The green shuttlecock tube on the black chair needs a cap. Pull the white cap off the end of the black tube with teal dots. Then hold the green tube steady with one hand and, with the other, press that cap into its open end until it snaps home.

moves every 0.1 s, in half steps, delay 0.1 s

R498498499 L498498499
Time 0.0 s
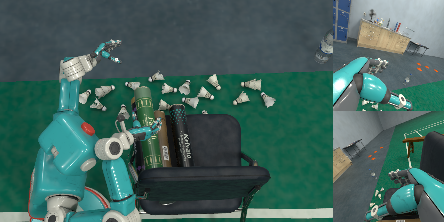C562 R489782392512534593598513482063t510492581i514569582m503570583r492570580l481569568e473798321 L466786453597525506505501400063t510508581i514431582m503430583r492430580l481431568e420822456

R496492498 L496492498
R495478497e496482498 L495478497e498482499
R495464497501500498500e493466496 L495464497501500498500e497468501
R496462498e494462495 L497462496e497464501
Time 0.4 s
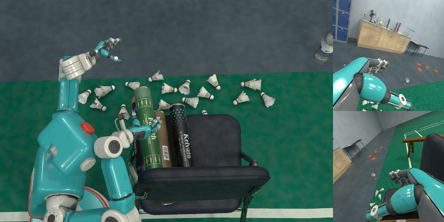C562 R488777392512533593598513483063t510492581i514569582m503570583r492570580l481569568e471794320 L465782453597525506506501400063t510508581i514431582m503430583r492430580l481431568e419818456

R501474498e496476498 L501472498e498472499
R502490496 L503488499e500488500
R502500496499500502500 L501498498e503500499
hold
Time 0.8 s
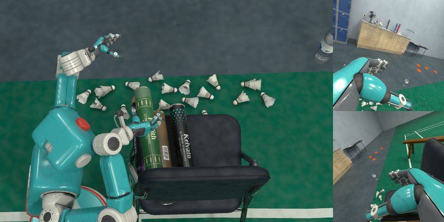C562 R489774392512534593598513482063t510492581i514569582m503570583r492570580l481569568e471791320 L466779453597525506506502400063t510508581i514431582m503430583r492430580l481431568e419815456

R496498498
hold
hold
Lt500503499i500496498m500498499
Lt500509496i500490495m500493497r500496498l500498499
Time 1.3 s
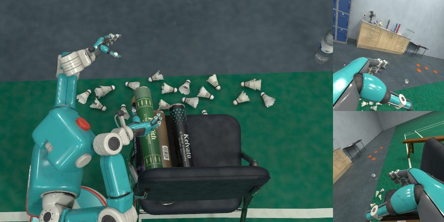C562 R489774392512534593597514482063t510492581i514569582m503570583r492570580l481569568e471790320 L466779453597525506506501400063t510508581i514430582m503430582r492430580l481431568e419815456

Lt499513492i500487492m500489494r500492496l499494495
Lt499513490i500483488m500485490r500486491l499489491
Lt499509492i500489491r500487490l499489489
Li500494494m500493494r500491493l499492492
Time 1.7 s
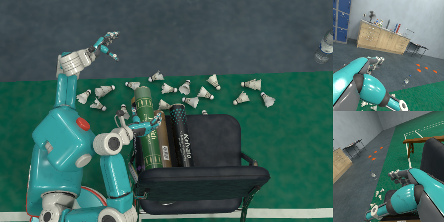C562 R489774392512534593597514482063t510492581i514569582m503570583r492570580l481569568e471790320 L466779453597525506506502400063t509523571i514415574m503414573r492416572l481422560e419815456

Lt501502498i500497496
Lm500499499l499498497
Li500498497r500499499l499498497
Li500498497
Li500498497
Li500498497
Li501498497
Rr500499500 Li501498497
Ri501500500r500487500l500495503 Li500498497
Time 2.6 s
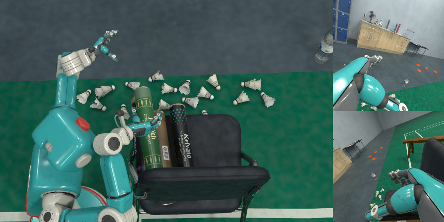C562 R489774392512534593598514482063t510492581i514569582m503570583r492570580l481569568e471790320 L466779453597525506506501400063t510525570i514413572m503412571r492412568l480418555e419815456

Rm501500500r501466491l502476504 Li500498497
Ri501500500r502460471l505460491 Li500499497
Ri501500500m501500500r501474466l504466473
Rr501492475l504484470
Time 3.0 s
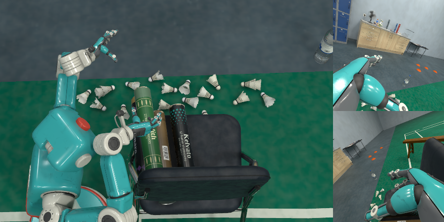C562 R489774392512534593597514482063t510492581i515569582m503570583r493529561l484533566e471790320 L466779453597525506506501400063t510525570i514413571m503412571r492412568l479417555e419815456

Rl501497483 Li500500499
Rl500500495
Rr500500499l500500499
Rl500500499 L501500498501502503500
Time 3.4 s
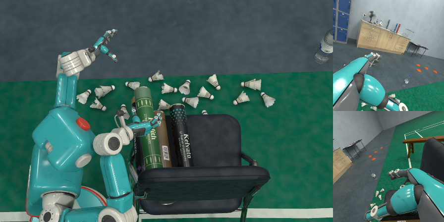C562 R489774392512534593597514482063t510492581i516569582m504570583r493527544l486525542e471790320 L466779453597525506506501400063t510525570i514413570m503412571r492412568l479417555e419815456

Rl500500499 L511506501499504506500
Rl500500499 L524516505499508511500
Rl500500499 L540526509501514516500
Rl500500499e502504501 L554536509501518521500e520518501
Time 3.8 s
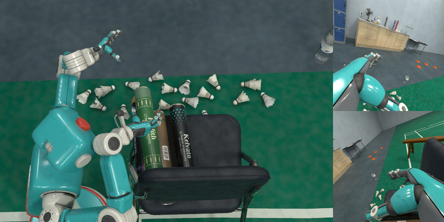C562 R489774392512534593597514482063t510492581i516569582m504570583r493527544l486525540e471790320 L473784455594535498497501400063t510525570i514413570m503412571r492412568l479417554e420816456

L567548509501522525500e528522503
L577562507502528528500e528522498
L586578503503532530500e530528497
L591592497506536532500e537530494
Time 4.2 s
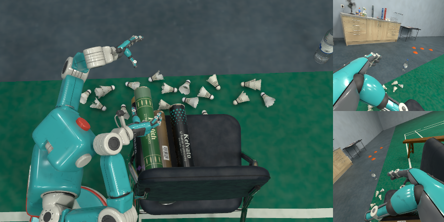C562 R489774392512534593597514482063t510492581i516569582m504570583r493527544l486525540e471791320 L488796456584551482479500402063t510525570i514413570m503412571r492412568l479417554e426822455

L597604486508540533500
L595618476511542532500e542534488
L589630464515544532500e544536484
L581638454519546530500e547532481
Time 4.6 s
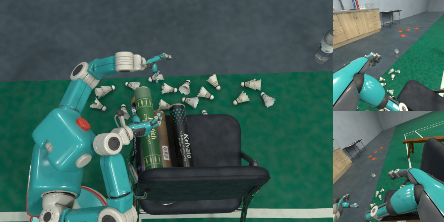C562 R489774392512534593597514482063t510492581i516569582m504570583r493527544l486525540e471790320 L508822451560571464451498413063t510525570i514413570m503412571r492412568l479417554e434828453

L572640446522548527500e547530479
L558640442525550526500e547528474
L546636440529550523500e546524471
L531630442531548518500e541522471
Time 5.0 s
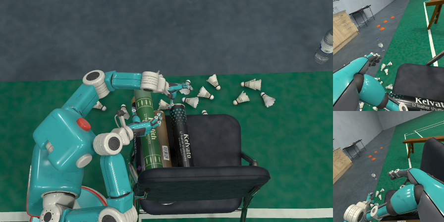C562 R489774392512534593597514482063t510492581i516569582m504570583r493527544l486525540e471790320 L521853440531587462423499436063t510525570i514413570m503412571r492412568l479417554e443834449

L520620447533546514500e539520471
L510606454533544514500e537516471
L504592462532542512500e534512472
L499578470530538508500e529510474
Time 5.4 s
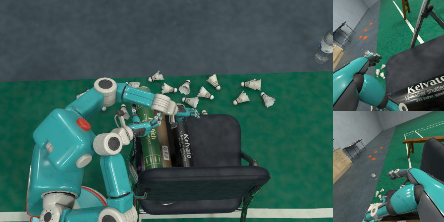C562 R489774392512534593597514482063t510492581i516569582m504570583r493527544l486525540e471790320 L524877430511597478406502465063t510525570i514413570m503412571r492412568l479417554e450837443

L497562479527534505500e522508478
L495546484522528504500e519508480
L496532489517520502500e515506483
L496520494511512501500e513502488
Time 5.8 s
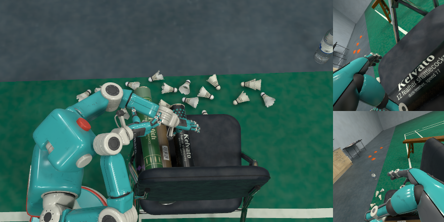C562 R489774392512534593598514482063t510492581i516569582m504570583r493527544l486525540e471790320 L524888427504600492401503486063t510525570i514413570m503412571r492412568l479417554e454838440

L496510496506506501500
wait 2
L496496498500500500500
hold
Lt500496504i500505504m500505504r500505504l502504505
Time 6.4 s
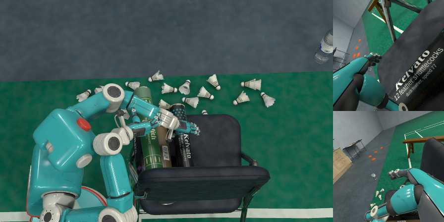C562 R489774392512534593598514482063t510492581i516569582m504570583r493527544l486525540e471790320 L523889427503600495401503489063t510525570i514413570m503412571r492412568l479417554e454838440

hold
Lm500505504r500505504l501504505
Lt500498501i500504503m500505503r500505504l501504504
Lt500498501m500505503r500505503
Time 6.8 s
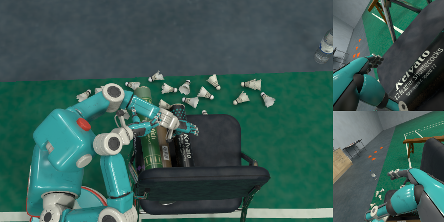C562 R489774392512534593598514482063t510492581i516569582m504570583r493527544l486525540e471790320 L523889427503600495401503489063t510521574i514418574m503418576r492418573l481422561e454838440

Lt500498502i500503503r500504502
Lt500497502i500503502r500502501
Lt500497503m500501501
Lt500497501i500502501m500502501
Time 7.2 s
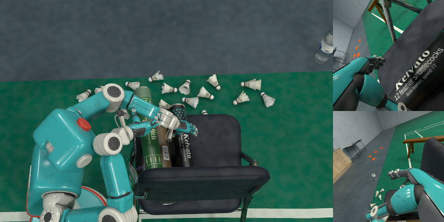C562 R489774392512534593598514482063t510492581i516569582m504570583r493527544l486525540e471790320 L523889427503600495401503489063t510517576i514422577m503422578r492422575l482424562e454838440

Lt500487505i500508503m500505502
Lt500499500i500499500m500499500
Lt500503499m500498499
L496512498i500496499
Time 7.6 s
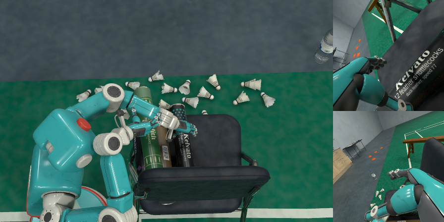C562 R489774392512534593598514482063t510492581i516569582m504570583r493527544l486525540e471790320 L523890427504600495401503489063t510515578i514423578m503422578r492422575l482424562e454838440

L497538496500498500500
L497558496500496500500
L497562496
L496554498
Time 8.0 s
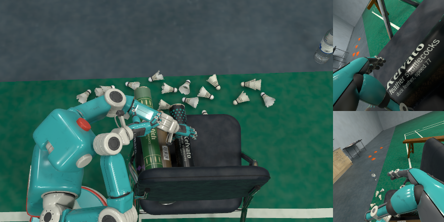C562 R489774392512534593597514482063t510492581i516569582m504570583r493527544l486525540e471790320 L523900427503600495401503487063t510516577i514422578m503422578r492422575l482424562e456843435

L496546498
L495536497
L495522497
L496510498
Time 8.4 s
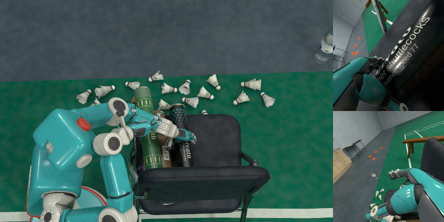C562 R489774392512534593597514482063t510492581i516569582m504570583r493527544l486525540e471790320 L523909427503600495401503487063t510516577i514422578m503422578r492422575l482424562e458848430

L496502498
hold
hold
Lt500499501i500505503m500504503r500504503l500503503
Lt500499500i500515505m500511505r500511505l500509507
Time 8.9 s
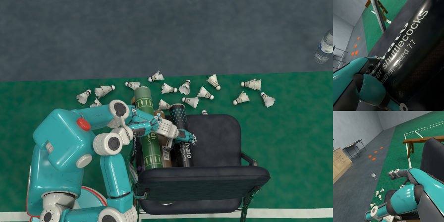C562 R489774392512534593598514482063t510492581i516569582m504570583r493527544l486525540e471790320 L524909427503600495401503487063t510516577i514425580m503424580r492424577l482426564e458848429

Lt500499500i500516504m500512504r500512504l500511507
Li500512502m500512502r500511502l500511506
Li500494499m500513501r500512501
Lt500486504i500509501m500502500r500506500l500498499
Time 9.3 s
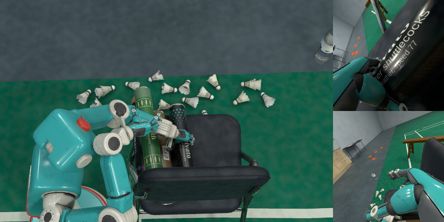C562 R489774392512534593598514482063t510492581i516569582m504570583r493527544l486525540e471790320 L524909427504600495401503487063t510515577i514432582m503437583r492437580l481436570e458848429

Lt501469505i500520500m500505500l500499500
Lt502455500i500529498m500510499r500506500l501501500
Li500526498m500513499r501509501l501503501
Ll500504502
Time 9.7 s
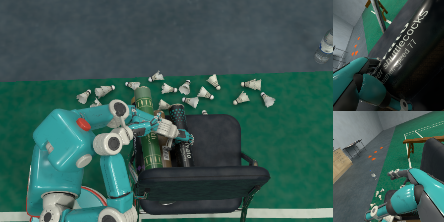C562 R489774392512534593598514482063t510492581i516569582m504570583r493527544l486525540e471790320 L523909427503600495401503488062t511509580i514436582m503436583r492436580l482435569e458848429

Lt500460498i499526498m500513499l499505502
hold
Li499527498l500503501
Lt499461498m501514499l501504502
L495496497
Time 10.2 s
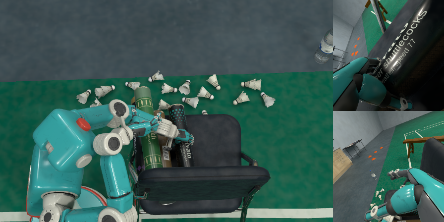C562 R489774392512534593598514482063t510492581i516569582m504570583r493527544l486525540e471790320 L523909427503600495401503488062t511508581i514436582m503436583r492436580l482436570e458848429

Lt499462498l500503501
hold
hold
Rt500513501i500488501m500489500 L496492498t498462498i500528498l500504502
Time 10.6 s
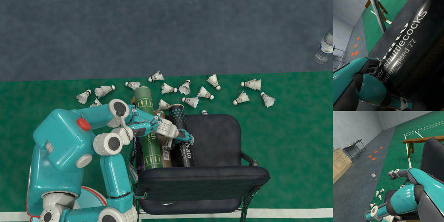C562 R489774392512534593597514482063t510492581i516569582m504570583r493527544l486525540e471790320 L523909427503600495401503488063t512508581i513436582m503436583r492436580l482435570e458848429

Rt500514501i500486501m500488500 L496482498
Rt500512500i500489500m500488500 L495460497t496463498
Rt500509500i500491500m500488500 L495440497
Rt500510500i500490500m500488500 L495418497500498500500t494463498i500529498
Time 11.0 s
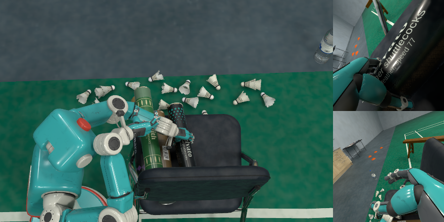C562 R489774392512534593598514482037t510508582i516554583m504554583r493527544l486525540e471790320 L523902427503600495401503487063t513508581i514435582m503436583r492436581l482436570e456844434

Rt501513498i500495499m500495499r500500499l500501499 L491408500499496502500
Rt500504500i500496500m500496500r500499500 L483414503496490507500e491456531
Rt501511497i499491498m500493498r500500499 L475428510496484513500t494464498l500504502
Rt502523490i498484495m500486495r500500498l500500498 L465444516493478519500
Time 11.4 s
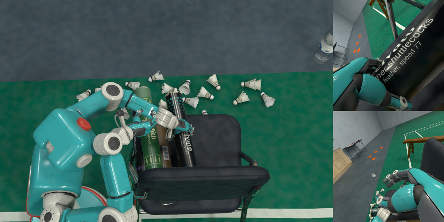C562 R489774392512534593598514482017t510518582i515545583m504546582r493526543l486526539e471790320 L520885429499600494402497480063t511508581i514436582m503436583r492436581l482435570e452836442

Rt499498500i500501500m501500500r500500501l500499500 L460456522493472523500
Rt499489503m500505502r500500501l500500501 L458460526493470523500
Rm500507503 L458460526493470523500
L460464522490470524500
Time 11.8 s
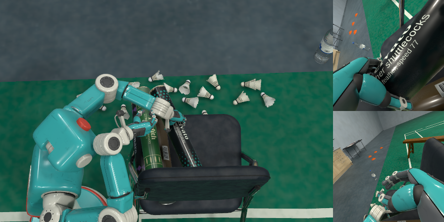C562 R489774392512534593598514482017t510518582i515545583m504545582r493526544l485526539e471790320 L512876434484598486410480460063t510508581i514436583m503436583r492436581l482435570e449831446

L464468518488472523500
L470470516487472521500
L472474515487470521500t496464498m501515499l499504502
L473474513486470520500
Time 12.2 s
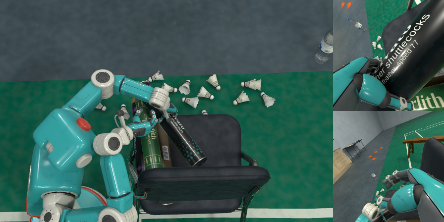C562 R489774392512534593598514482020t510516582i515546583m504546583r493526544l486526540e471790320 L504870438472591470428460443063t511508581i514436582m503436583r492436581l482435570e447828448

L473476513486470520500
L476478512486470520500
L478480509484470519500t497464499
L481484506482472518500
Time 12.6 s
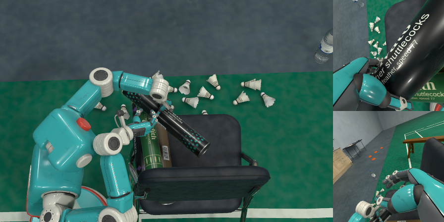C562 R489774392512534593598514482020t510516582i515546583m504546583r493526544l486526540e471790320 L500866440469584456446446436063t511508581i514436583m503436583r492436581l482435570e446826449

L485486504483472516500
L487486503483470516500
L487488503481470515500
L488490501481470515500
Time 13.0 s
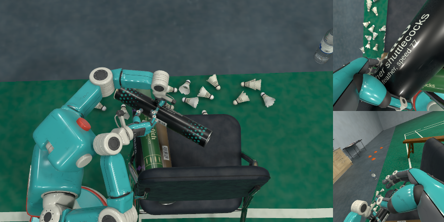C562 R489774392512534593598514482020t510516582i515546583m504546583r493526544l486526540e471790320 L497863441471573438467432435063t511509581i514436583m503436583r492436581l482435570e447826448

L490492497481470515500
L494494495479472514500t497464499i499530497
L496496494480472512500
L499498493480470512500
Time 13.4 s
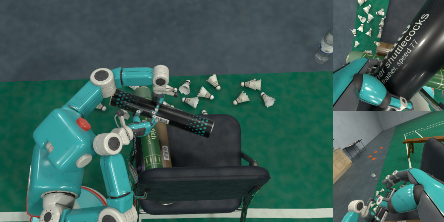C562 R489774392512534593597514482020t510516582i515546583m504546583r493526544l486526540e471790320 L497862440479560423489420441063t511509581i514436582m503436583r492436581l482435570e448826447

L500498491480470512500
L501498489480472512500
L502500487479472512500
L504502487479470512500
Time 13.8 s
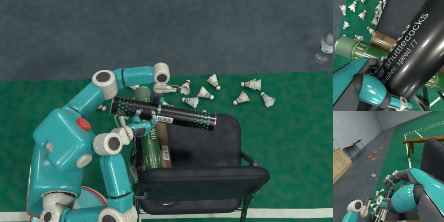C562 R489774392512534593598514482020t510516582i515546583m504546583r493526544l486526540e471790320 L498861438492545411508412454063t511509581i514436582m503436583r492436581l481435570e450828446

L507504486479470510500
L509504482479470510500
L507504481479470512500
L510504480479470512500
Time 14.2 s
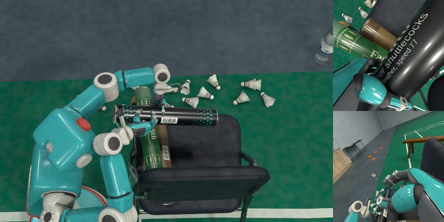C562 R489774392512534593597514482020t510516582i515546583m504546583r493526544l486526540e471790320 L501862435510531405524407472063t511509581i514436582m503436583r492436581l481436570e450830445

L510506480479472510500
L513506479478472509500
L513506478478470509500e505510494
L514508476478470509500e503510495
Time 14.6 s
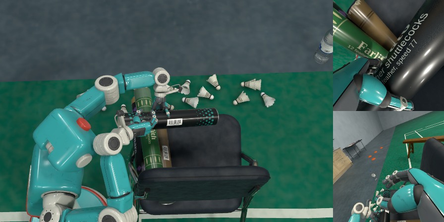C562 R489774392512534593598514482020t510516582i515546583m504546583r493526544l486526540e471790320 L505864431529516406535406495063t511509581i514436582m503436583r492436581l481436570e451833444

L514508476478470509500r502509501l501503501
L517508475478470509500
L517508475478472509500
L518508473478472509500t496463498m500514499r501507500
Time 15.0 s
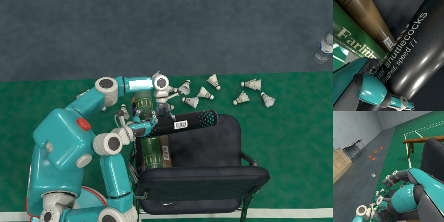C562 R489774392512534593598514482020t510516582i515546583m504546583r493526544l486526540e471790320 L510866426548503413540410518063t512509581i514436582m503436583r492436581l482436570e450836444

L518508473478470509500
L518508473478470509500
L521508472478472509500
L522508471476472508500
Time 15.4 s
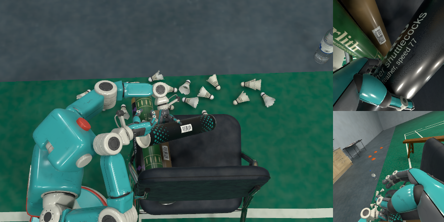C562 R489774392512534593598514482020t510516582i515546583m504546583r493526544l486526540e471790320 L515868421566493425539418542063t512508581i513436582m503436583r492436581l482436570e449840443

L522508471476472508500t495463498r501508501
L520510474478474509500
L516510477481476506500
L510510485488484505500
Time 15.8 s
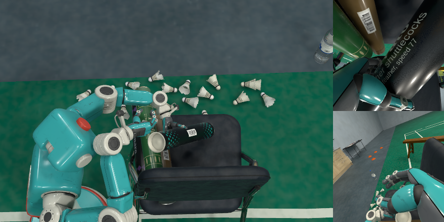C562 R489774392512534593597514482020t510516582i515546583m504546583r493526544l486526540e471790320 L520870417580486442533429562063t512508581i513436582m503436583r492436581l482436570e448845441

L504508491494492504500
L501504494497496501500
hold
hold
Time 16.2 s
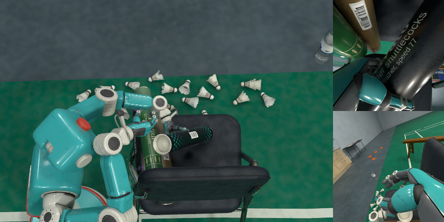C562 R489774392512534593598514482020t510516582i515546583m504546583r493526544l486526540e471790320 L521872416582486445532431565063t512508581i513436582m503436583r492436581l482436570e448846440

hold
L496496498
R497498496
R496498496
hold
Lt494463498m501515499r501507500l500502501
hold
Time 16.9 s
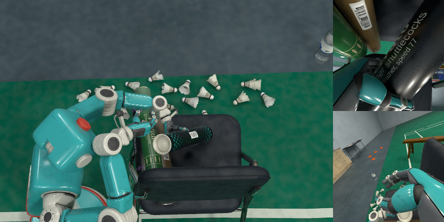C562 R489774392512534593598514482020t510516582i515546583m504546583r493526544l486526540e471790320 L521872416582486445532431565063t512508581i513436582m503436583r492436581l482436570e448846440

hold
R496500498504498502500
R495500497507498504500
R491502496511496510500
